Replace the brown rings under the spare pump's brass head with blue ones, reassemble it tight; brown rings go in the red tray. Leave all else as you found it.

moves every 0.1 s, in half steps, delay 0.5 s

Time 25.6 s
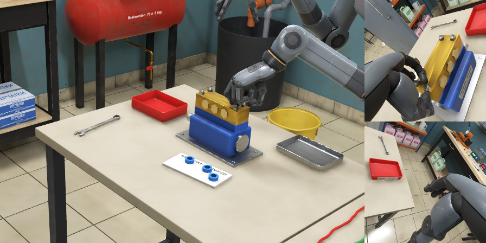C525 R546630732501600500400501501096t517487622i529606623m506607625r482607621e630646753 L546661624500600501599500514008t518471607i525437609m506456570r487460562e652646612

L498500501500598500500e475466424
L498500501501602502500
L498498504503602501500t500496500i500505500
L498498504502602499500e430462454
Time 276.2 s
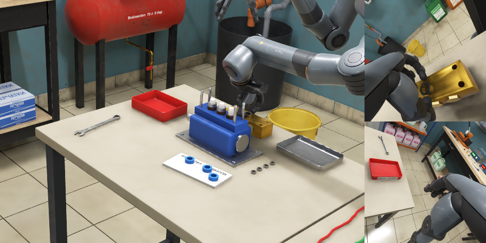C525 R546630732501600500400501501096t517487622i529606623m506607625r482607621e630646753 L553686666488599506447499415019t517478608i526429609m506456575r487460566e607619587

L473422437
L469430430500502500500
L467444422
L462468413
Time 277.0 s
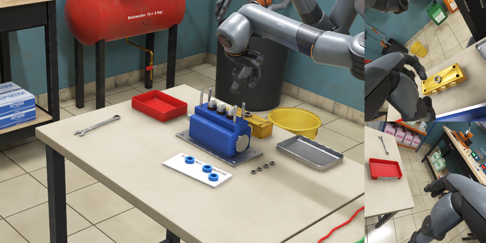C525 R546630732501600500400501501096t517487622i529606623m506607625r482607621e630646753 L545658647487599507447499415019t517478608i526429609m506456575r487460567e608606578

L497524495500502500500
hold
hold
L500500500
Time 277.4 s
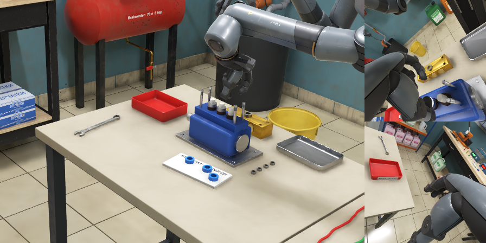C525 R546630732501600500400501501096t517487622i529606623m506607625r482607621e630646753 L537657630488599507447499415019t517478608i526429609m506456575r487460567e608601575

hold
L500504500
L500516500
L501530502500498500500
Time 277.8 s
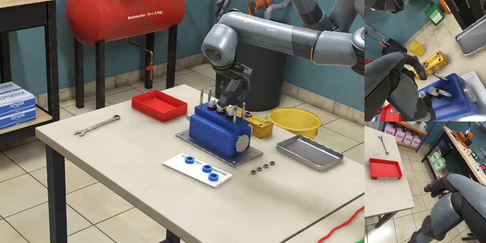C525 R546630732501600500400501501096t517487622i529606623m506607625r482607621e630646753 L536661628488599507446500416019t517478608i526429609m506456575r487460567e608603576

L501538502
L500536500
L500526500
L501514502
hold
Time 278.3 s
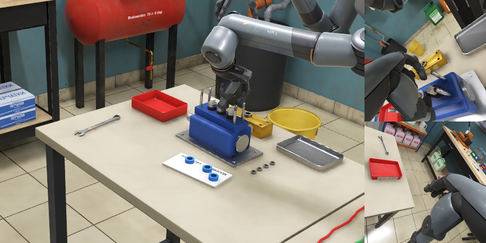C525 R546630732501600500400501501096t517487622i529606623m506607625r482607621e630646753 L536664628488599507446499416019t517478608i526429609m506456575r487460567e608603576

hold
Lt501497500i500503500
Lt501495500i500505500
hold
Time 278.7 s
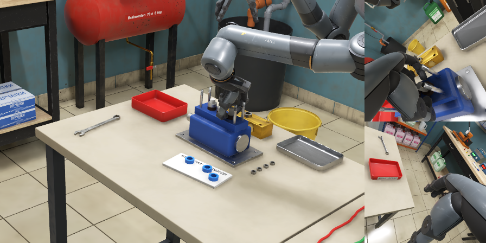C525 R546630732501600500400501501096t517487622i529606623m506607625r482607621e630646753 L536670628488599507447499416019t517478608i526429609m506456575r487460567e608606578

Lt500497500i500505500
Li500505500
Li500505500
Lt500501499i500501499
L501502497t501498498i500502498m500500498r500500498
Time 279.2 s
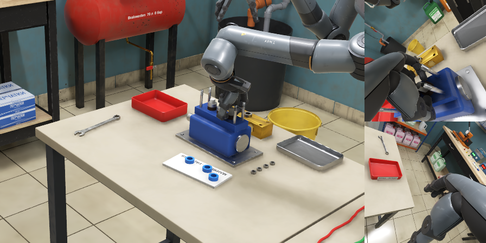C525 R546630732501600500400501501096t517487622i529606623m506607625r482607621e630646753 L536670628488599507446499416017t517477608i526430609m506456574r487460567e607606578

Lt501497498i500503498m500500497r500500497
Lt501496499i500504499
Lm500500497r500500497
Lt500497500i499505499m500500497r500500497
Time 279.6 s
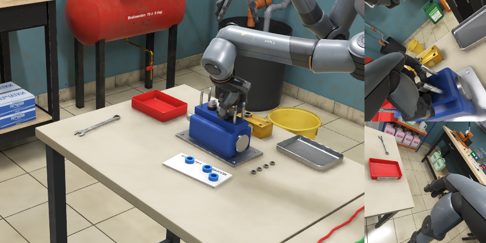C525 R546630732501600500400501501096t517487622i529606623m506607625r482607621e630646753 L536670628488599507446499416011t517474608i525436609m506456575r487460567e607606578

Lt500496499m500500497
Lm500500497r500500497
L499498498
L500492500m500500497r500500497
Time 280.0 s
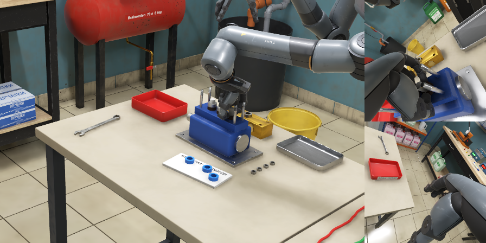C525 R546630732501600500400501501096t517487622i529606623m506607625r482607621e630646753 L536671628488599507446499416010t518473607i525436608m506456572r487460564e607606578

L500486500
L499482498
L499478498t501498499m500500497r500499499
L500474500i499506497
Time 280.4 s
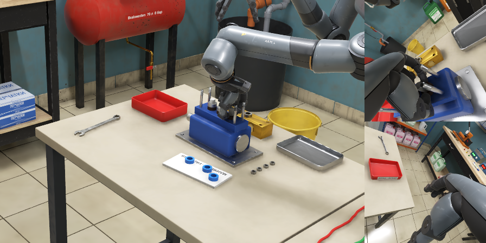C525 R546630732501600500400501501096t517487622i529606623m506607625r482607621e630646753 L537671628488599507447499416010t517472607i525437609m506456569r487460561e608606578

L500472500r500499499
L498468501i500505497r500499499
L496458505499496498500t501499499i500503498m500500501r500499500
L489448513499488498500t501500500m500500503r500500502
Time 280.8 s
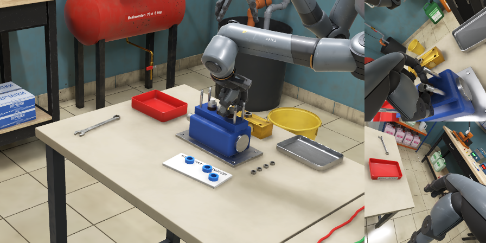C525 R546630732501600500400501501096t517487622i529606623m506607625r482607621e630646753 L537668628488599507447499415009t517472607i525437610m506456566r487460558e608605577

L474458534500468496500m500500504r500501503e488486500
L459476553498448492500
L453488561498440492500
L451494562500438493500t500498499m500500501r500500501
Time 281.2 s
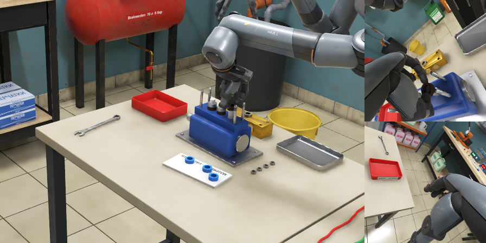C525 R546630732501600500400501501096t517487622i529606623m506607625r482607621e630646753 L537662628488599507447499415009t517472608i525437609m506456563r487458557e608603576

L452498564500436493500
L454500563499438494500t500497498i500503499m500500499r500499499
L451508562499438494500i500504499m500500498
L451518562500438493500t501496498m500500497r500499498
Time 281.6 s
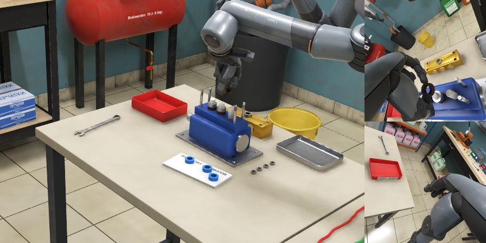C525 R547630732501600500400501501096t517487622i529606623m506607625r482607621e630646753 L531654635490599503467499406010t518473608i525438608m506456567r487459560e605601577

L451530562501438495500r500499498
L451542562502436496500m500500498
L451552562505436497500r500500498
L453556561505438497500
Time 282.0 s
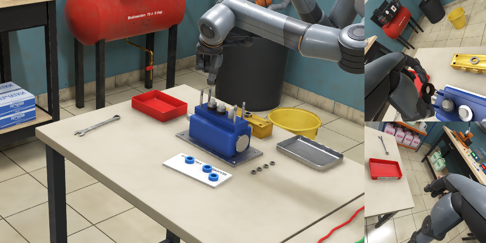C525 R546630732501600500400501501096t517487622i529606623m506607625r482607621e630646753 L521653648496600499513499401010t517473608i525437608m506456568r487459560e601603581

L452560559505438497500
L452562559506438499500
L453562561506438499500
L455562560506438499500
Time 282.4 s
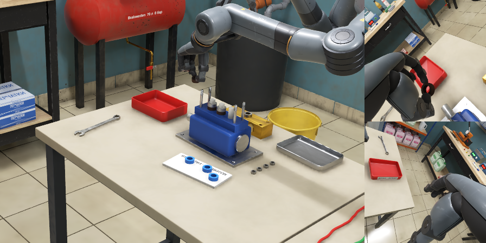C525 R546630732501600500400501501096t517487622i529606623m506607625r482607621e630646753 L511659661502600499556498417009t517472608i525437609m506456565r486457558e595609590

L461554552504448500500
L471544541502458499500
L482528527502470499500
L489520516500482500500
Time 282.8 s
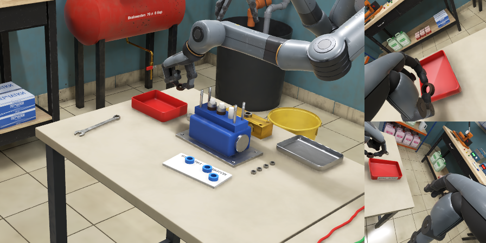C525 R546630732501600500400501501096t517487622i529606623m506607625r482607621e630646753 L500671674505600506587498451009t517472608i525437609m506456564r486458556e592618606

L494510506501492502500t500497499
Lt500499499i500503498m500500501r500500501
Li500502499m500500502r500501503
Lm500500503
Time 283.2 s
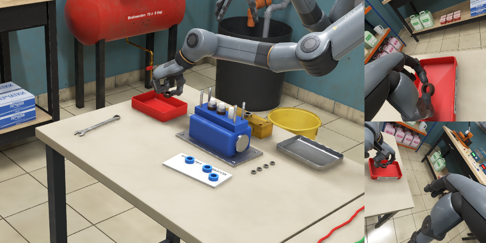C525 R546630732501600500400501501096t517487622i529606623m506607625r482607621e630646753 L492682686504599511599497488009t517472608i525437609m506456564r486458556e589622627

L500504500m500500503r500501503
L501522495
L501538490
L500536493
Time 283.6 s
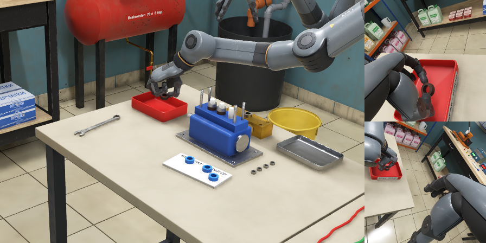C525 R546630732501600500400501501096t517487622i529606623m506607625r482607621e630646753 L490685688503599513600497496009t517472608i525437609m506456564r486458557e589622632

L501520497m500500501
L500508500t500499500i500501500m500500501
Lt500501500i500499500m500500499
Lt500502500i500498500m500500499
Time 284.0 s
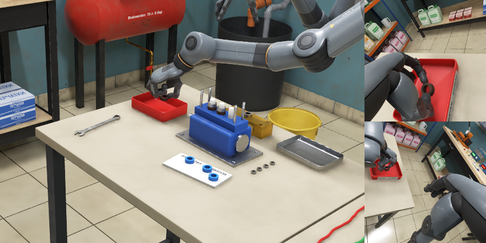C525 R546630732501600500400501501096t517487622i529606623m506607625r482607621e630646753 L490687687503599513600498496010t517472608i525437609m506456568r487459560e589622632

Lt500503500i500497500
Lt500504500i500495500m500500501r500500501
Lt500502500m500500504r500501503
Li500497500m500500505r500501505
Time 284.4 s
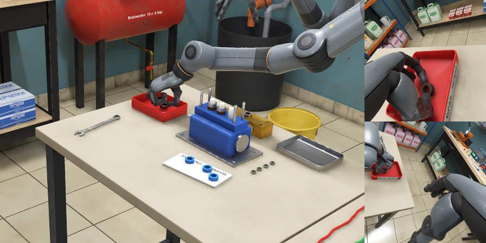C525 R546630732501600500400501501096t517487622i529606623m506607625r482607621e630646753 L490692686503599513600497496010t517472608i525437609m506456568r487459560e589623634

Lm500500505
Lm500500504r500500503
hold
Lr500500501
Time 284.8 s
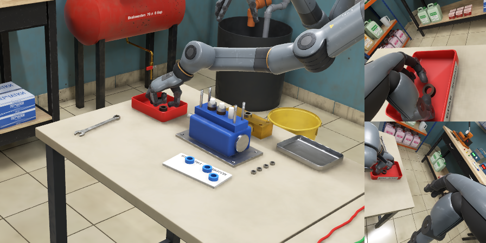C525 R546630732501600500400501501096t517487622i529606623m506607625r482607621e630646753 L490692686503599513600498496013t517475608i526435609m506456567r487459560e589623634

hold
L500496500t500502500i500498500
L502472499
L502448492497502499500
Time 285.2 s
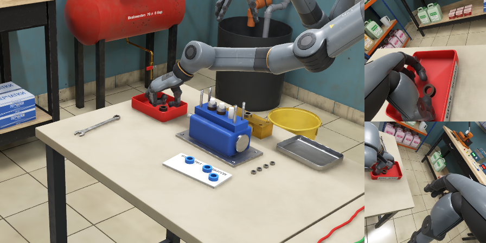C525 R546630732501600500400501501096t517487622i529606623m506607625r482607621e630646753 L490692686503599513600498496016t517476608i526431609m506456574r487460565e589623634

L510434462496516500500e500492430
L517432431494532501500e508488397
L522436409492540502500e513482387
L523438402492542502500
L524442401492544502500
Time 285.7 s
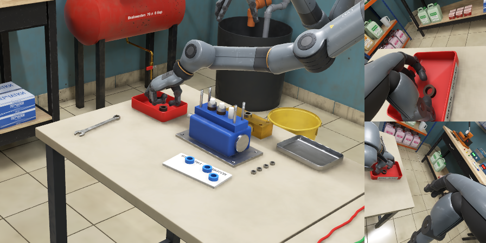C525 R546630732501600500400501501096t517487622i529606623m506607625r482607621e630646753 L490690686503599513600498496018t517478608i526430609m506456575r487460566e589623633

L524446404492544502500
L525462398492546502500
L528484395493548504500
L526518393494548506500
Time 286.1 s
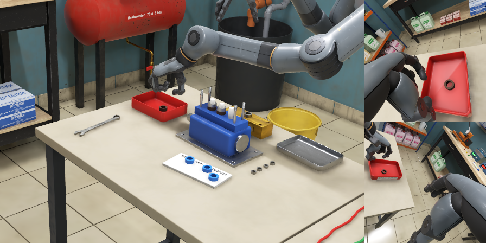C525 R546630732501600499400501501096t517487622i529606623m506607625r482607621e630646753 L493677676503600508598499481019t517478608i526429609m506456575r487460566e591621614

L524544397496546505500
L523558402497544507500
L523560402495542508500
L524562404495542508500
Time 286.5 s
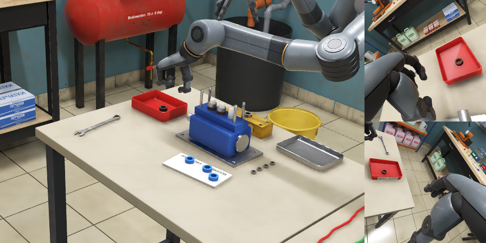C525 R546630732501600500400501501096t517487622i529606623m506607625r482607621e630646753 L498664652501600500585499447019t517478608i526429609m506456575r487460566e596613594

L523560407495542508500
L521552422495536508500
L515542440496528505500
L509532464497516502500
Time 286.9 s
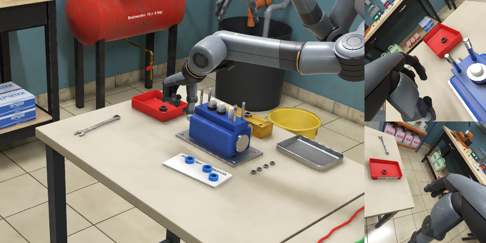C525 R546630732501600500400501501096t517487622i529606623m506607625r482607621e630646753 L503672629495600497562500421019t517478608i526429609m506456575r487460566e602609584

L503524489
L502514499
L500504500
hold
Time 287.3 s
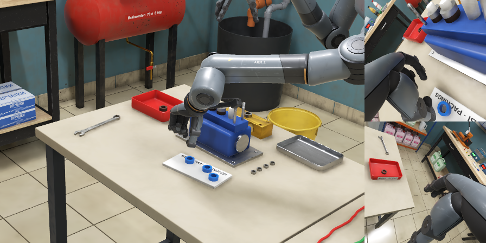C525 R546630732501600500400501501096t517487622i529606623m506607625r482607621e630646753 L508684610488599496537500407019t517478608i526429609m506456575r487460566e604611584

hold
hold
L500504500
L501508497500498500500
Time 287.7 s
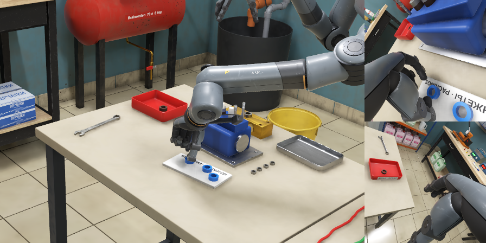C525 R546630732501600500400501501096t517487622i529606623m506607625r482607621e630646753 L509690605487599495530499405019t517478608i526429609m506456575r487460566e602612586

L502508496
L504508495
L502508496
L500508500
L498508501
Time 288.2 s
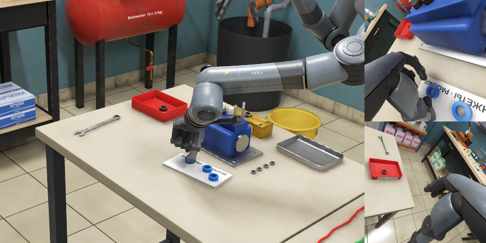C525 R546630732501600500400501501096t517487622i529606623m506607625r482607621e630646753 L509691605487599495530499405019t517478608i526429609m506456575r487460566e602612586

L500508500
L500508500
L500508500
L500510500
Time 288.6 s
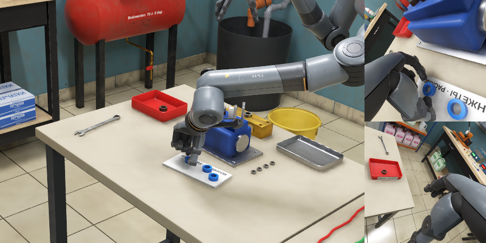C525 R546630732501600500400501501096t517487622i529606623m506607625r482607621e630646753 L509692604487599495531499405019t517478608i526429609m506456575r487460566e602613587

L500498500
hold
L499500498
hold
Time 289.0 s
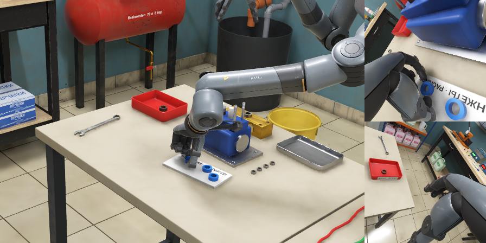C525 R546630732501600500400501501096t517487622i529606623m506607625r482607621e630646753 L509694604487599495531499405019t517478608i526430609m506456575r487460566e602613588

hold
hold
Lt500495500i499505500
hold
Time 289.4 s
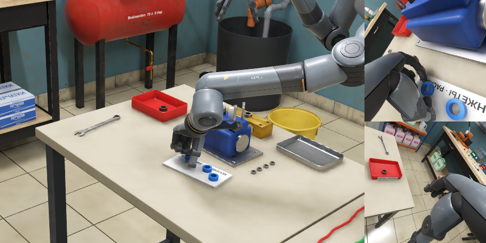C525 R546630732501600500400501501096t517487622i529606623m506607625r482607621e630646753 L509694604487599495531499405019t517478608i526429609m506456575r487460566e602613588

hold
Li499505500
Lt500499500i499505500
Lt500501500i500501500
Lt501500499i500501499m500500499
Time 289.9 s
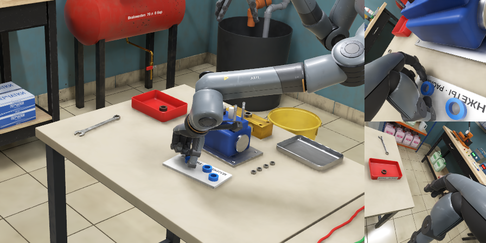C525 R546630732501600500400501501096t517487622i529606623m506607625r482607621e630646753 L509694604487599495531499405018t517478608i526430609m506456575r487460566e602613588

Lt501497498i500502498m500500497r500500497
hold
Lt500495499i499504499m500500497r500500497
Lm500500497r500500497
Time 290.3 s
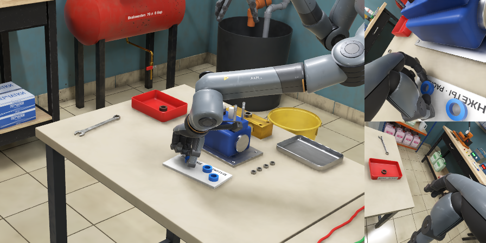C525 R546630732501600500400501501096t517487622i529606623m506607625r482607621e630646753 L509694604487599495531499405011t517474608i525436609m506456575r487460566e602613588

Li499505499m500500497r500500497
Lm500500497r500500497
L503488501m500500497r500500497
L504462502500502500500
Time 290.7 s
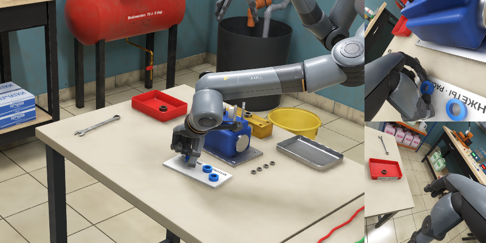C525 R546630732501600500400501501096t517487622i529606623m506607625r482607621e630646753 L509694604487599495531499405010t517473607i525436608m506456572r487460564e602613588

L512434509500512500500m500500497r500499498
L531410524500526500500
L542400535503538501500
L548398541502544499500m500499498r500499499
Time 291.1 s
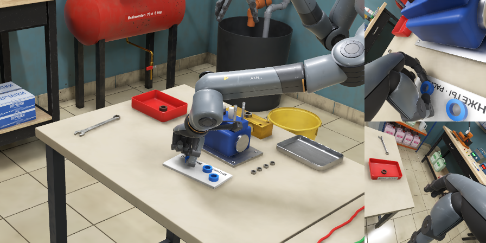C525 R546630732501600500400501501096t517487622i529606623m506607625r482607621e630646753 L509694604487599495531499405010t517473607i525437609m506456569r487460561e602613588

L552402543502548499500e509460472
L554406547502552499500e503458477
L560422553502556499500
L565450557502562499500
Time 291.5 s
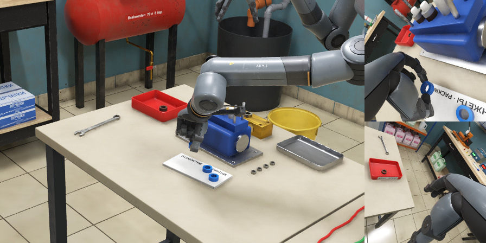C525 R546630732501600500400501501096t517487622i529606623m506607625r482607621e630646753 L512681607487599496522499402010t517472607i525437609m506456565r487459558e606609581

L560486553502558499500
L544520541501542497500
L526538524501526497500
L511536510
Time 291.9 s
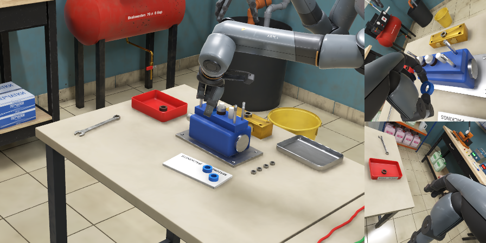C525 R546630732501600500400501501096t517487622i529606623m506607625r482607621e630646753 L523660616485599501487499401010t517472607i525437609m506455564r487458557e609601574

L504524502
hold
L500502500
L500500500
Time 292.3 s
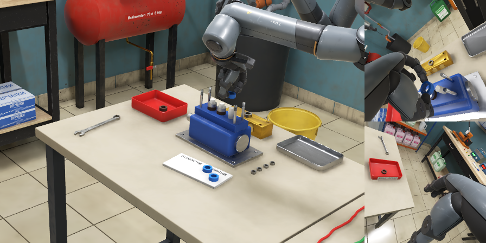C525 R547630732501600500400501501096t517487622i529606623m506607625r482607621e630646753 L535655626487599507452500412010t517472607i525437609m506455564r487458557e608601575

hold
L498500501
L496504500
L496508500
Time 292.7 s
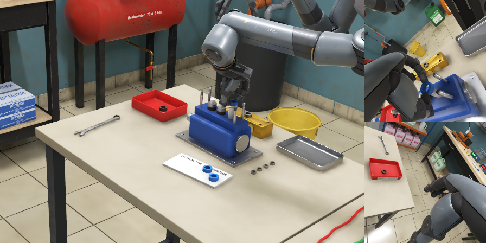C525 R546630732501600500400501501096t517487622i529606623m506607625r482607621e630646753 L537661628488599508446500416010t517472607i525437609m506455564r487458557e608603576

L498510501
L501510502
L500510500
L500512500
L500514500
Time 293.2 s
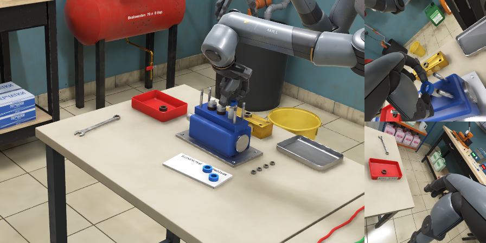C525 R546630732501600500400501501096t517487622i529606623m506607625r482607621e630646753 L537662629488599508446500416010t517472607i525437609m506455564r487458557e607603576

L500518500t501497499i499505497r500499499
L500518500
L500518500
L500518500
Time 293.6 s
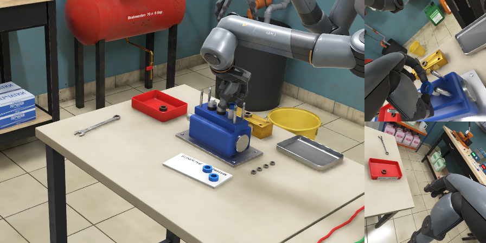C525 R546630732501600500400501501096t517487622i529606623m506607625r482607621e630646753 L536664629488599508446500416010t517472607i525437609m506455564r487458557e607604577

L500516500t501498500i500503499
Lt500499500i500501500
Lt500501500i500499500
Lt500502500i500498500
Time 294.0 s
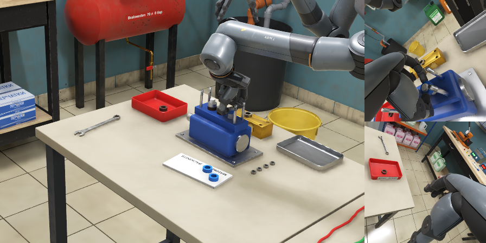C525 R546630732501600500400501501096t517487622i529606623m506607625r482607621e630646753 L536667629489599508446500416010t517472607i525437609m506455564r486457556e607606578

Lt500503500i500498499
Lt500503501i500497500
Lt500504500i500495500m500501504r500501503
Lm500500506r500501505
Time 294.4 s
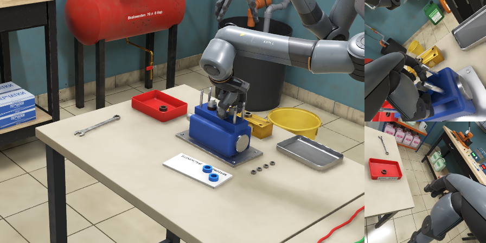C525 R546630732501600500400501501096t517487622i529606623m506607625r482607621e630646753 L536670629488599508446500416011t517473608i525437609m506455564r486457556e607607579

Lm500500506r500501505
Lm500500506r500501505
Lt501500500m500501505r500501505
Lm500501504r500501505
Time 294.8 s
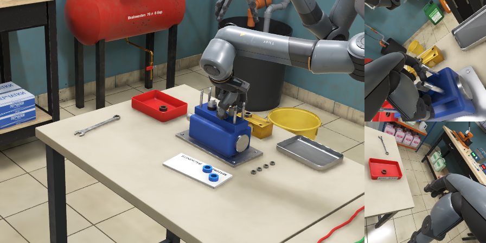C525 R546630732501600500400501501096t517487622i529606623m506607625r482607621e630646753 L536670629488599508446500416015t516476608i526434609m506455564r486457556e607607579

hold
hold
L500474500m500500501
L502446503
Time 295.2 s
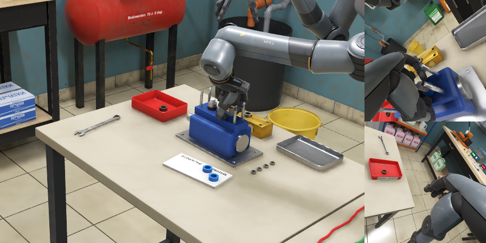C525 R546630732501600500400501501096t517487622i529606623m506607625r482607621e630646753 L536670629488599508446500416020t516478608i526430609m506455570r487458561e607607579

L511428522
L522430548e502476487
L534458575e500490496
L541496592e497510507
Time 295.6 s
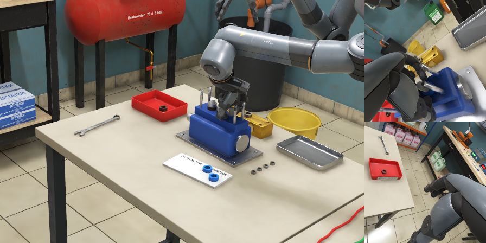C525 R546630732501600500400501501096t517487622i529606623m506607625r482607621e630646753 L536670629488599508446500416019t517479608i526430609m506456574r487460567e607607579

L541536592
L536560583
L533576574
L531580567
